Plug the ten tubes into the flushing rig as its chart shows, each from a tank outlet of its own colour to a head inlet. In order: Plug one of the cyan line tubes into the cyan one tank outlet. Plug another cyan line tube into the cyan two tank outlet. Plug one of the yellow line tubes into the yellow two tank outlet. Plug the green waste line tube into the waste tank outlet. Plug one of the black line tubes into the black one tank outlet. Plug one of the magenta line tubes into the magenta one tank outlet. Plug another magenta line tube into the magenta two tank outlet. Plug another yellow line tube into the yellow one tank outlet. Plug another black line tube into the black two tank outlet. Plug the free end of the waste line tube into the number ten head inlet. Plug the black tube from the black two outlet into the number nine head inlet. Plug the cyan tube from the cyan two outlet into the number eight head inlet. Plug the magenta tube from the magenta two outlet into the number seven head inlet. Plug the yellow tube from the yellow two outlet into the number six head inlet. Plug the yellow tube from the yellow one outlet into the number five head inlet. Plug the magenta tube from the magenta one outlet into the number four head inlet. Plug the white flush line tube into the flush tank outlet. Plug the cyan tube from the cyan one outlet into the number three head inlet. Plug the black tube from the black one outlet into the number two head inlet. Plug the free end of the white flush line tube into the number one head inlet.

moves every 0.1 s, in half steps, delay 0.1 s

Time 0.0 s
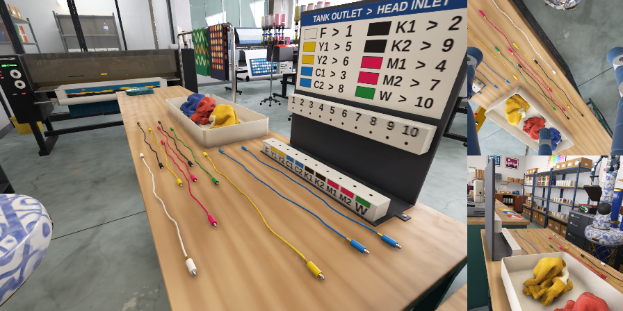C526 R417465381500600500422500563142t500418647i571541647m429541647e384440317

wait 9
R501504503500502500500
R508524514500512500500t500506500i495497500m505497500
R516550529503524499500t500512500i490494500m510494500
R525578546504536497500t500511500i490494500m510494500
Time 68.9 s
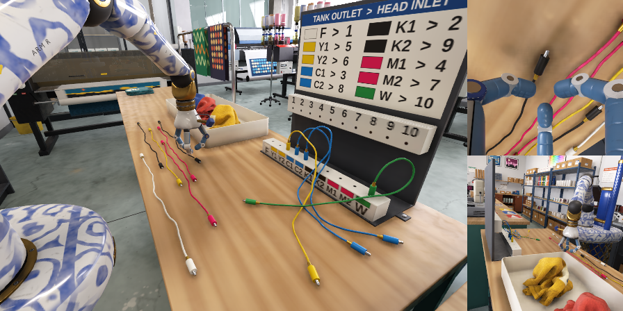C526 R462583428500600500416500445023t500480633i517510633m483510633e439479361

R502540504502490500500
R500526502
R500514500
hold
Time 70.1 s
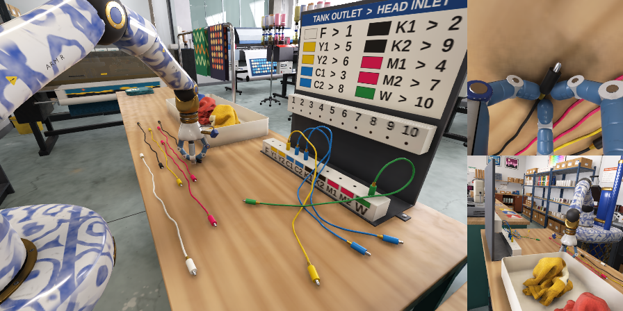C526 R462592429500600500421500438013t500485633i513508632m489507632e441485364

Rm504498500
Rm504498500
Rm504498500
Rm504498500
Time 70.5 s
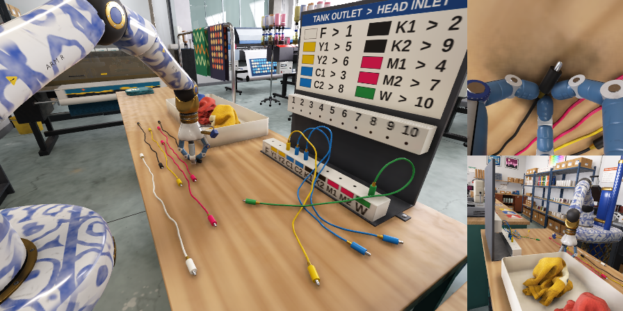C526 R462592430500600500421500438011t500484632i514508632m493504632e441485364

Rm504498500
Rm504498500
Rt500501500i499500500m501499500
Rt500504498i496498498m503498497
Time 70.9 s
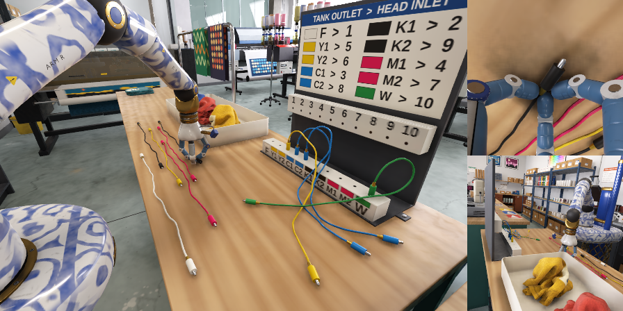C526 R462592430500600500421500438008t500484632i514508632m497502632e441485364

Rt500506497i493496496m506496495
Rt500507497i493495496m507495494
Rt500504498i497498498m504497496
Ri497498499m504497497
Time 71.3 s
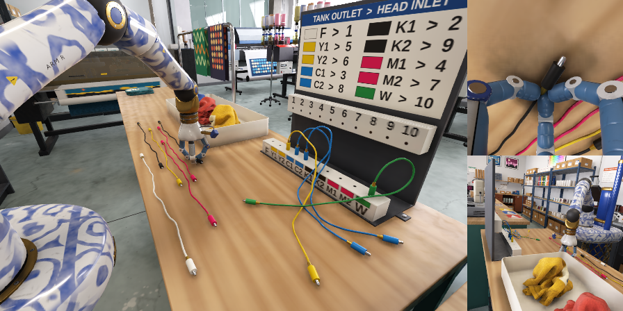C526 R462592430500600500421500438003t500486632i510506630m498502631e441485364

Rt500504499
Rm505496497
Rt500504498
R500498498m505496496
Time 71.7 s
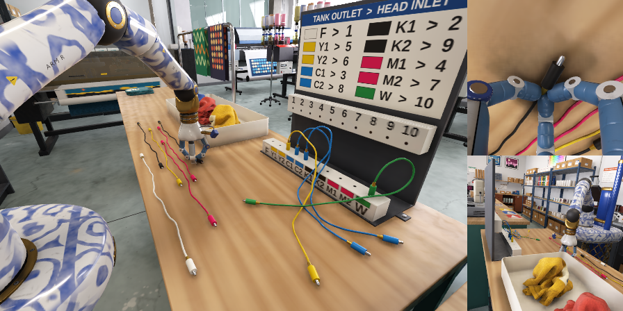C526 R462592430500600500421500438002t500487632i510506631m498502632e441485364

R511478491t500504498i496498498
R524452481
R540426464
R554412452
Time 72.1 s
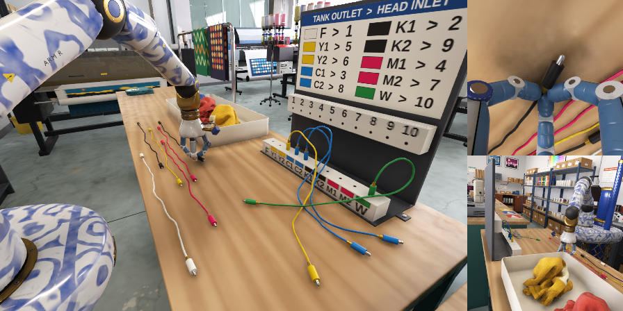C526 R465587428500600501421500438002t500487632i510506631m498502632e442481362

R569418439t500505497i496497497m506495495
R580434430498500500500t500506497i495497497m507495494
R589446425i494496496m508494493e524464450
R591454421
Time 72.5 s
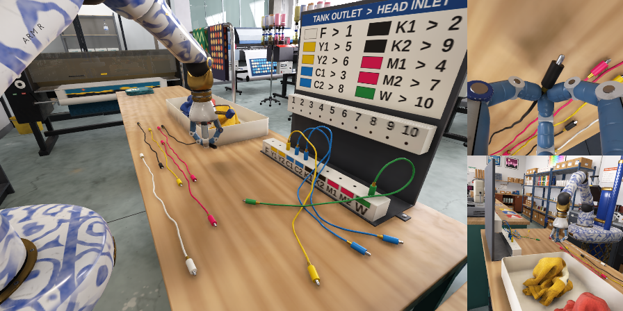C526 R479571416500600501421501438002t500487632i510506631m498502632e447470350

R591456421498506500500t500504498i496498498m506496496
R589456421498514500500
R589454423500530500500t500505497m506495495
R589454423500546500500t500505497
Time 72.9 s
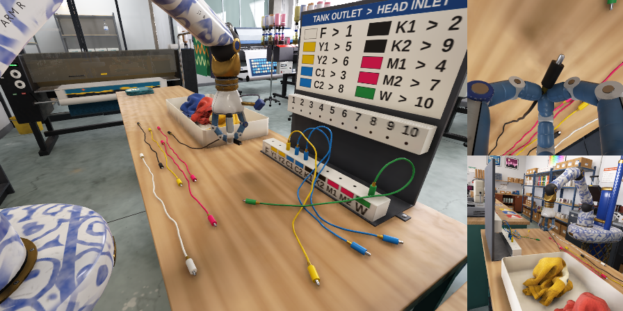C526 R498561399500600500418500442002t500487633i510506631m498502633e452464339

R589456421502558500500
R589456421504566498500m507495495
R589456421510568497500t500506497i495497497m507495494
R589456421515568494500t500506496i494496496m508494493e508488465
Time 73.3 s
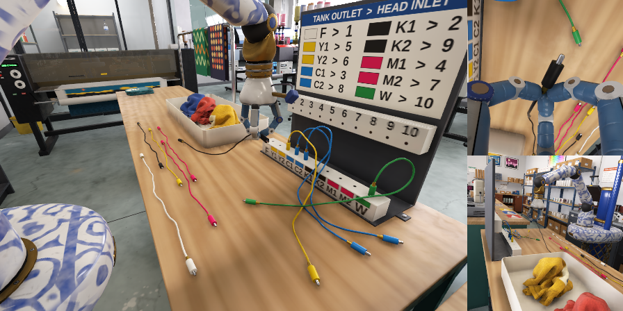C526 R517551382501600502402501479002t500487633i510506631m499502633e457462331

R587456421519568492500t500507496m509494493e504486464
R582458429523566490500
R574472448528562487500i493496496
R561488478534558484500
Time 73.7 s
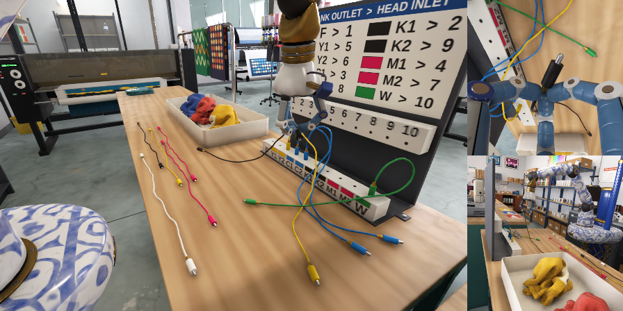C526 R536542366510599514405505530001t500488633i510505631m499502633e459459323

R542514525538554480500i493496495
R527538561543550479500
R521548581547548477500
R519550583549546475500
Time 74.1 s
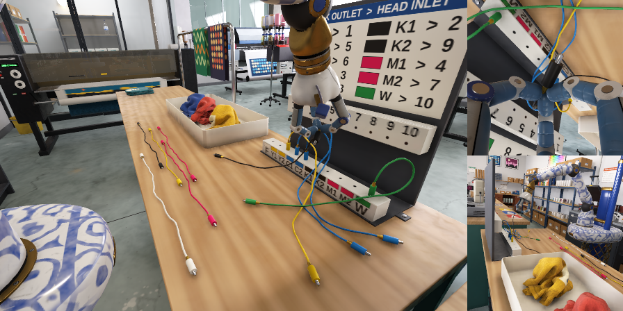C526 R547544370531590532425503566001t500488633i509505632m499502633e458457320

R519550583549544471500
R522554579547542471500
R537558570541534476500
R554562562534526482500
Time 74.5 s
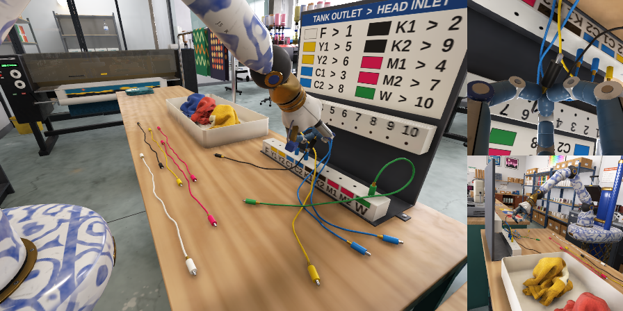C526 R553555387559568544450487586001t500487633i510505632m499502633e464462320

R551554548524516486500
R539540532513506491500
R518520518507502495500e528540497
R505508509
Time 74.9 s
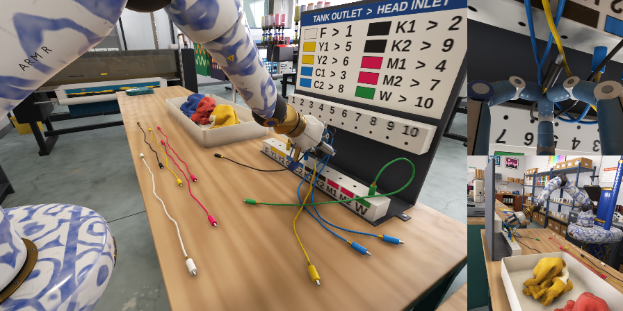C526 R564565396571554545461476589001t500487633i510505632m499502633e479479320

Rt500505497i495498497m506495495
hold
hold
Ri497498498m505496496
